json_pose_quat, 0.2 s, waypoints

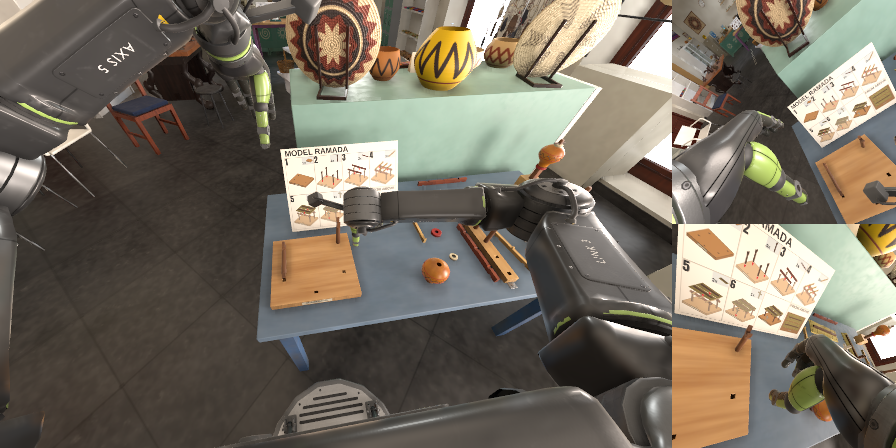R 480 -129 947, -1 2 -100, 88 -47 -2, 24, tips 15 20 125, 15 74 125, 6 43 74, -10 40 66, -21 39 60. L 533 58 1235, 0 0 -100, -100 0 0, 96, tips 15 12 123, 21 -106 124, 4 -106 125, -13 -107 122, -28 -104 102. Base. Head -8 48. Camera 103 -11 1423, 66 -9 -74, -14 -99 0
{"right": {"position": [0.480, -0.129, 0.947], "rotation": [0.014, -0.857, -0.515, 0.000], "gripper": 0.024, "thumb": [0.015, 0.020, 0.125], "index": [0.015, 0.074, 0.125], "middle": [0.006, 0.043, 0.074], "ring": [-0.010, 0.040, 0.066], "little": [-0.021, 0.039, 0.060]}, "left": {"position": [0.533, 0.058, 1.235], "rotation": [0.001, 0.707, -0.707, -0.001], "gripper": 0.096, "thumb": [0.015, 0.012, 0.123], "index": [0.021, -0.106, 0.124], "middle": [0.004, -0.106, 0.125], "ring": [-0.013, -0.107, 0.122], "little": [-0.028, -0.104, 0.102]}, "base": [0.000, 0.000, 0.000], "head": [-0.140, 0.832]}

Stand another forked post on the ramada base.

{"right": {"position": [0.484, -0.183, 0.946], "rotation": [0.014, -0.887, -0.462, 0.000]}}
